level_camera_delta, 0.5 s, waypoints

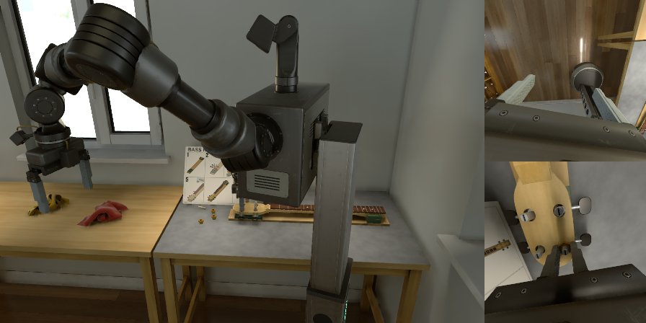R -20 827 1458, 0 100 0, -1 0 -100, 21. L -403 360 705, 0 100 0, 39 0 92, 110. Base. Camera 1692, -1 38 93, 100 2 0

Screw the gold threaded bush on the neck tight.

R501501500500580500511 L500500500 B500500500
